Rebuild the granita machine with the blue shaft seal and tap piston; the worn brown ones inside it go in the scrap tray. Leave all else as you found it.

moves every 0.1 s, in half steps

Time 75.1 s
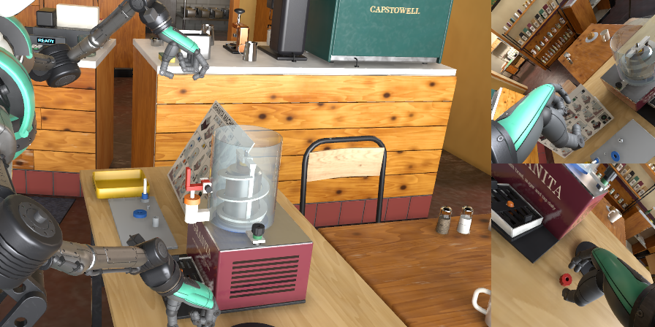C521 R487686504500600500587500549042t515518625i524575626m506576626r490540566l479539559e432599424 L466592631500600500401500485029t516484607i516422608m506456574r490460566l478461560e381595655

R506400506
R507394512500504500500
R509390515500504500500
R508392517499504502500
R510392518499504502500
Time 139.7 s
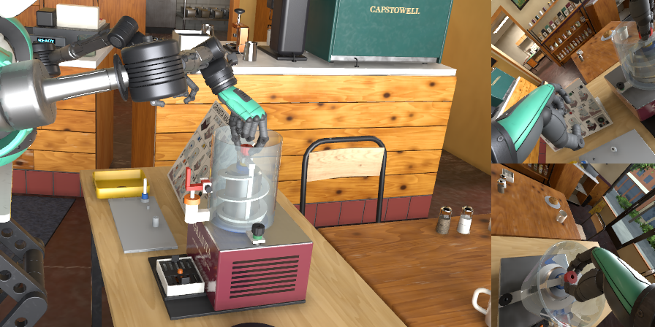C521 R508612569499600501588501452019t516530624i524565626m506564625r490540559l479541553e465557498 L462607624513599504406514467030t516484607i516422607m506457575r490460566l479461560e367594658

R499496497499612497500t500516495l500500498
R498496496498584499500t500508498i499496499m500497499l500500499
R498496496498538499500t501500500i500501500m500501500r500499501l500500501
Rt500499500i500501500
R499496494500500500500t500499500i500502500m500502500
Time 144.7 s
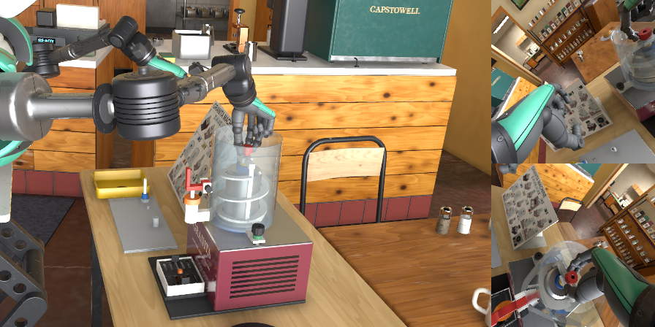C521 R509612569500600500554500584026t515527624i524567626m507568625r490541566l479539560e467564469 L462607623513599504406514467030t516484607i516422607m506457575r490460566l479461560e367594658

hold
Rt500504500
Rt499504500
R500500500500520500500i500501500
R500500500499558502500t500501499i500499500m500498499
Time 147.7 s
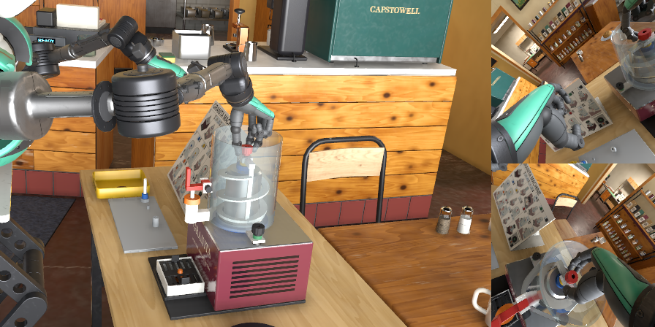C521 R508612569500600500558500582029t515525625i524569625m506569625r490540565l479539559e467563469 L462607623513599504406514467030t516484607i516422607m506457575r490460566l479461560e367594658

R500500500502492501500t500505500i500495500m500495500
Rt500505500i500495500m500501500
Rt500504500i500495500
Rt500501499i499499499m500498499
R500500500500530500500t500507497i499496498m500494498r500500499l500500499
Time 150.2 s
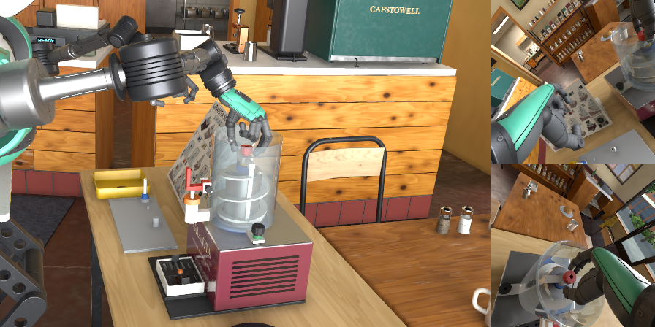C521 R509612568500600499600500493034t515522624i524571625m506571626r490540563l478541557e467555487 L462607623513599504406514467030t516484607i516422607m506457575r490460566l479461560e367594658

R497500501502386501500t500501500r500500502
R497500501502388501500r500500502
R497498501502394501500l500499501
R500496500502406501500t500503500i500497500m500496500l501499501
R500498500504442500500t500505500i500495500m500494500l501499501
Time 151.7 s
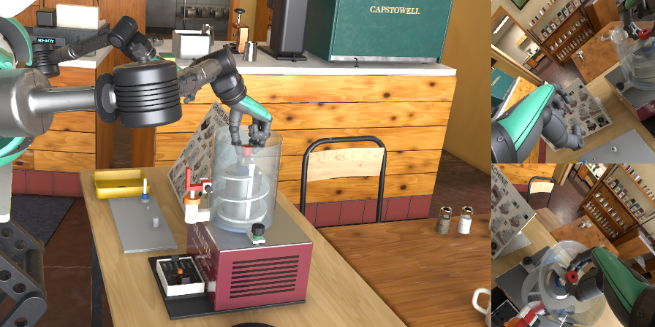C521 R508612569499600500587501550020t515531624i524566625m506567625r490540563l479539557e467560474 L462607624513599504406513467030t516484607i516422607m506457575r490460566l479461560e367594658

R501498498499612497500t502513496i498491498m500493498r500500497l501501498
R501496498498614499500t502515495m500493497l500500498
R501496498498614499500r500500497l500500498
R501496498498612499500t501516495i499490497l500500498
R500496496498612499500m500494498r500501497l500501498
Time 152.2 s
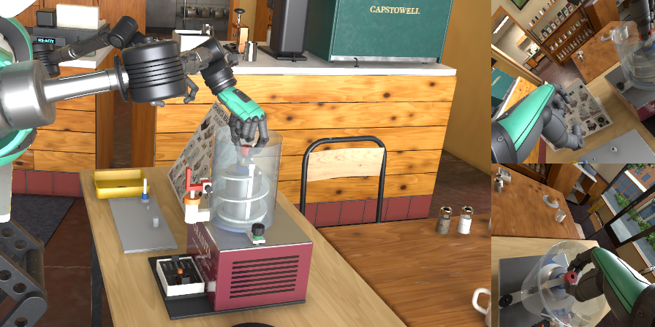C521 R508612569499600501587501450019t515531624i524565625m506565624r490540559l479540554e465558499 L462607624513599504406514467030t516484607i516422607m506457575r490460566l479461560e367594658

R500496496498610499500t501515496i499492498m500495499r500500498e467520607
R498496496498578499500t501507498i499497499m500498499r500500499
R498496496498536499500t500501500i499501500m500501500r500499502l500499501
Rt500499500i499502500m500501500r500500502
Rt500499500i500502500m500502500
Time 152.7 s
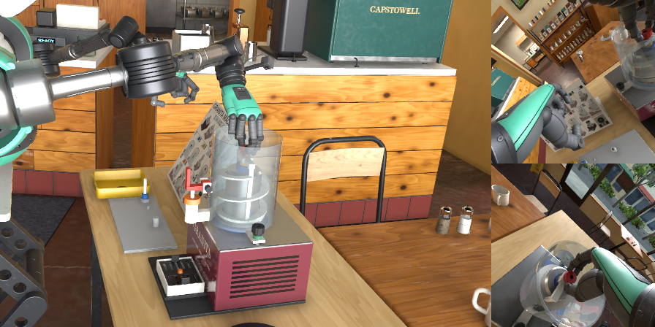C521 R508612569499600500545500411022t516528625i524566625m506565624r490540559l478540553e460561515 L462607624513599504406514467030t516484607i516422607m506457575r490460566l479461560e367594658

R502498497500466500500t500499499i500503500m500503500
R503500499500422500500t500498499i500504500m500505500
R501502498502396501500t500495499i500504500r500500502l500500502
R498500496502388501500t500495500r500501503l500500503
R497500498501388503500t500497501i500501500m500501501r500500504l500500503
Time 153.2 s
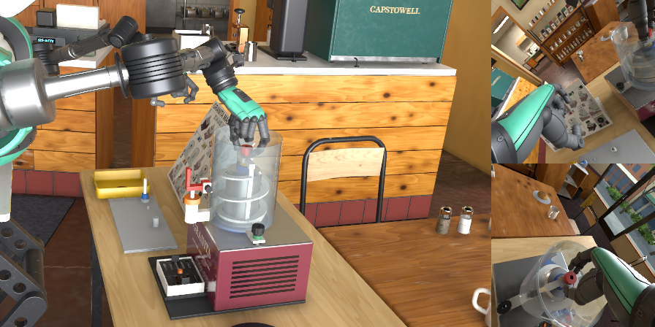C521 R509612569500600500591500459033t515523624i524571625m506570625r490540561l478539555e466556496 L462607623513599504406514467030t516484607i516422607m506457575r490460566l479461560e367594658

R497500501499388502500r499501503l500500503
R499500502502386501500r500500502
R499500502502388501500r500500502
R498500499502394501500l501500501
R500498500502400501500
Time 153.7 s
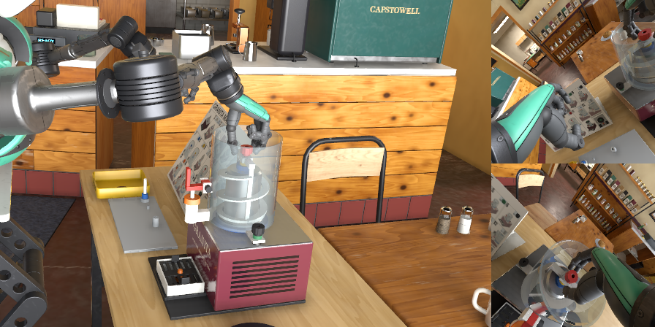C521 R508612569500600499587501549034t515522625i524572625m506571626r490540565l478539558e467559473 L462607623513599504406514467030t516484607i516422607m506457575r490460566l479461560e367594658

R502498501504420500500t500506500i500495500m500495500l501500501
R502498501504456500500m500494500
R500500500502484501500t500506500i500495500m500494500
Rt500505500i500495500m500500499e500494500
Rt500505500i500495500
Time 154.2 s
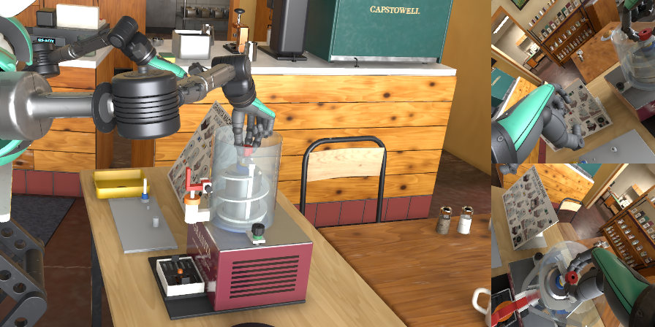C521 R508612569500600500555500584022t516529625i524566626m506567626r490540566l479539559e467563469 L462607624513599504406514467030t516484607i516422607m506457575r490460566l479461560e367594658

R498500499500500500500t499505500i500497500
R500500500500514500500t500505498i499497499m500495499
R500500500500548500500t501511496i499494498m500491498r500500497l500500498
R501500498500580500500i499493498e500482522
R501498498500598500500t501511497r500500497l500500497
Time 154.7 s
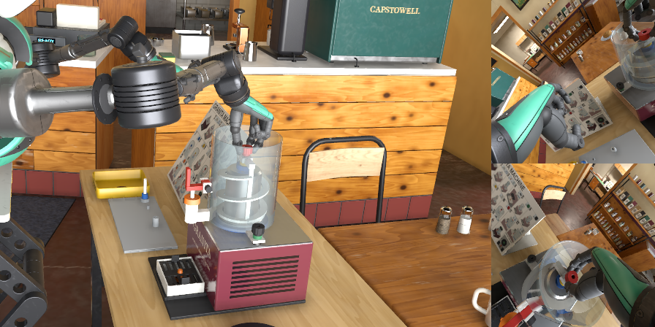C521 R508612569499600500573500569019t515531624i524565626m507567625r490540564l479539558e467560471 L462607623513599504406514467030t516484607i516422607m506457575r490460566l479461560e367594658

R501498498498608499500t501513496i498492497m499491497r500500497
R501498498498612499500t501514495l501501498
R501498498499614497500t501516495i498491497m499491497r500500497l501501498
R500496496499614497500r500500497l500501498
R500496496498612499500l500500498
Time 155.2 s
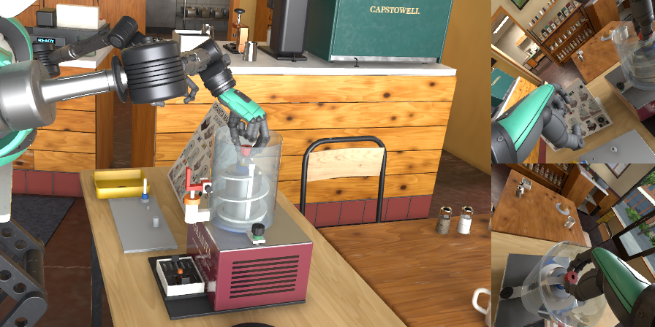C521 R508612569500600501594501465019t517531624i524564625m506565625r490540560l479541554e466557494 L462607624513599504406514467030t516484607i516422607m506457575r490460566l479461560e367594658

R499496494500612500500r500501497l500500498
R499496494500608500500t500514496i499494498m500494498r500501498
R497496493498570499500t500505498i500498499m500498499r499500500l500501500
R496496495498528499500t500500499i500501500m500501500r500499502l500500501
R497496493t500499500i500502500m500502500
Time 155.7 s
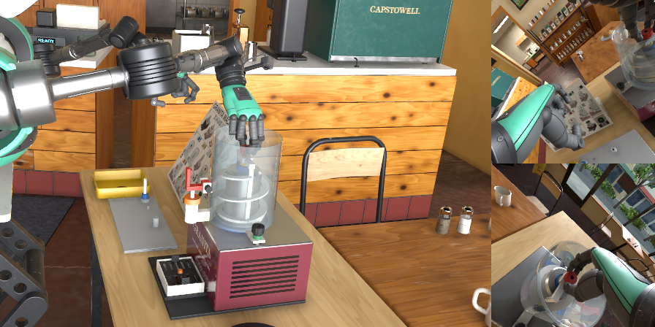C521 R509613569500600500546500411021t517529624i524564625m506565625r490541558l478541553e461562515 L463607624513599504406513467030t516484607i516422607m506457575r490460566l479461560e367594658

R498496496500496500500t500499500i500502500m500503500
R499498497500458500500i500503500m500503500e510466461
R501500498501414503500t498496499i500505500m500505500l500500501
R499502497501392503500t497495499m500503500r500500502l500499503
R498502496501386503500t497495500m500502500l500499504e525486390
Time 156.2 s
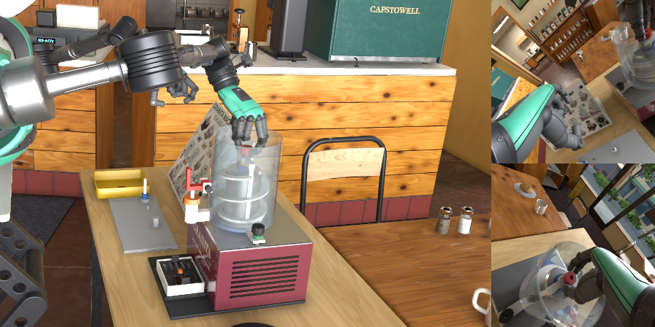C521 R509612569500600500583500444031t517524624i524570625m506571625r491540560l478540555e464555501 L462607624513599504406514467030t516484607i516422607m506457575r490460566l479461560e367594658

R498500499501386503500t498498500r500500502l500499504
R497500501502386501500i499501500r500500502l501499502
R497500501502386501500t500501500l500500502
R497500501502386501500r500500502
R497500501502392501500r500500502l500500501
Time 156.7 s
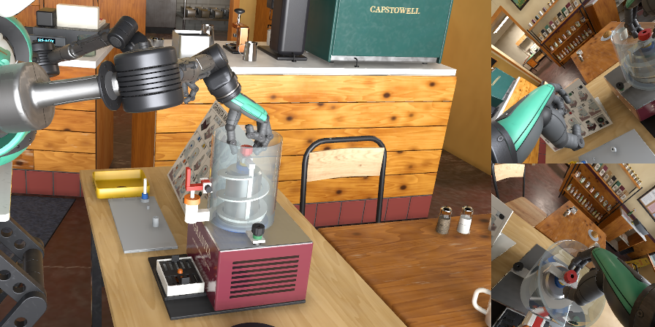C521 R508613569499600499590501543034t515522624i523571625m506571625r491540563l478539559e467557475 L462607623513599504406514467030t516484607i516422607m506457575r490460566l479461560e367594658

R498498499503400499500
R500498500504424500500t500504500i500496500m500495500r499500502
R502498501504460500500
R501498503502486501500t500504500m500495500
Rt500504500i500496500m500501500
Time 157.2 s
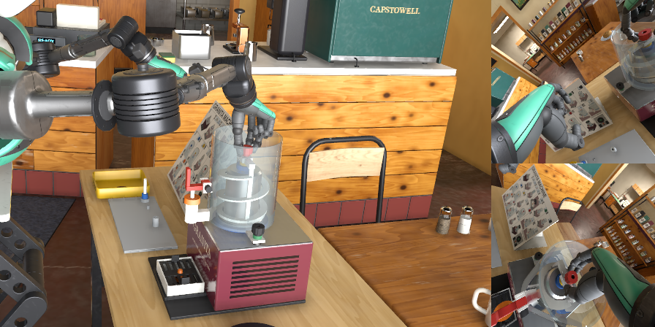C521 R509612569500600500554500584027t515526624i523568625m506568626r490540565l478539559e467562469 L462607623513599504406514467030t516484607i516422607m506457575r490460566l479461560e367594658

Ri500496500
Rt500503500i500496500
Rt500504500i500501500m500501500
R499500497501520498500
R499500497500558500500t500499500i500499500m500499500
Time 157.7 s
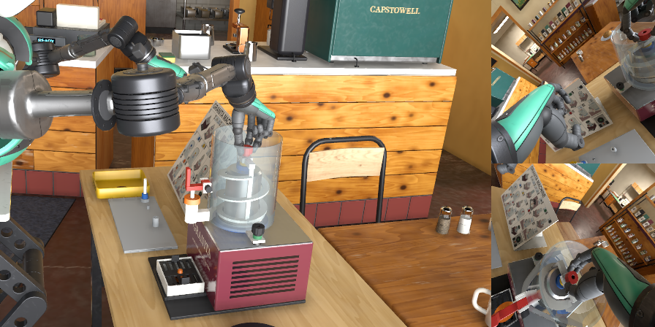C521 R508612569499600500556500583023t515530624i524566625m506570626r490540566l478539559e467562469 L462607623513599504406514467030t516484607i516422607m506457575r490460566l479461560e367594658

R500498500500586500500t500503499i499495499m500496499e501476532
R502498501498600499500t501510497i499491498m500494498r500500497l501500497
R502498501498610499500t502515495i499490497m500492497
R501498498499614497500t502515495r500500497
R501498498499612497500i498491498r500500497l501501497
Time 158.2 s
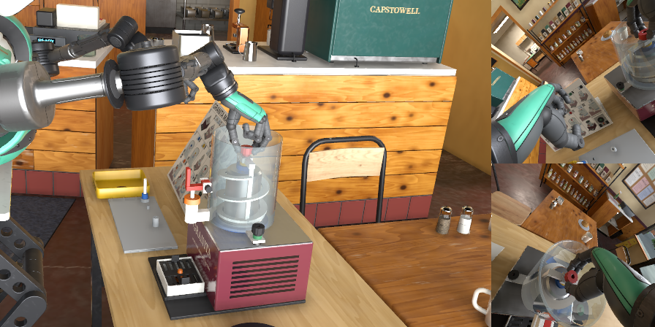C521 R508612569499600500599501512020t515531624i525565625m507567625r490540563l479539557e467556484 L462607624513599504406514467030t516484607i516422607m506457575r490460566l479461560e367594658

R502498497498612499500
R502496497498612499500t501514496i498492498m499495498r500500497
R500496496498612499500t501516495m499495498r500501497l500500498
R499496494498602499500t501512497i499495499m500496499r500500498
R499496494500562500500t500504499i500499500m500499500r500500501l500500501
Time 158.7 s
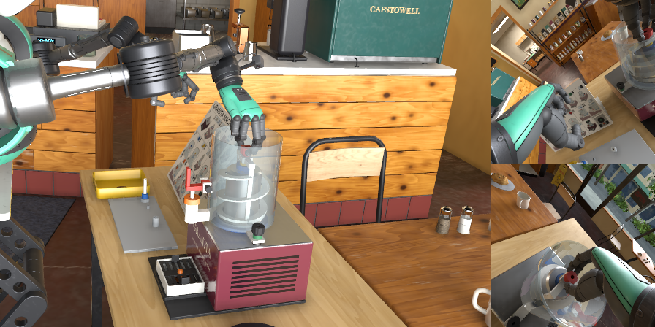C521 R509613569500600500555500416020t515530624i524564625m506566624r490540558l479540553e462560512 L462607624513599504406513467030t516484607i516422607m506457575r490460566l479461560e367594658

R497498493500522500500t500499500i500501500m501501500
R497498493500504500500i500502500m500502500
R499498494500490500500t500499500i500502500m500503500
R501500498500448500500t499500499i500503500m500503500
R503500499500408500500t499498499i500504500m500504500
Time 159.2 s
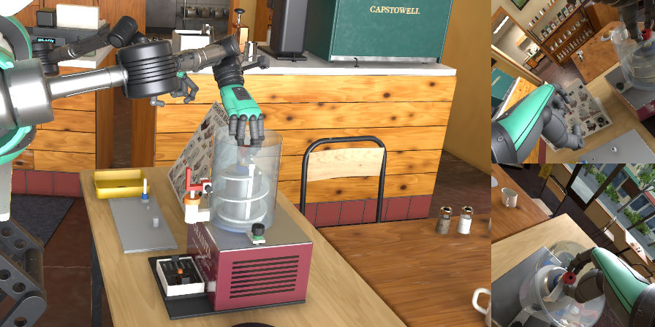C521 R508612569500600500558500419027t516526624i524567626m507569625r490540560l479540555e462560511 L462607623513599504406514467030t516484607i516422607m506457575r490460566l479461560e367594658

R499500497501390503500m500501500
R498500496501386503500
R497502498501386503500t500498500i500502499m500500501r500500502l500500502
R497500501502386501500i499501500l501499503
R496500502502386501500m500501500r500500502
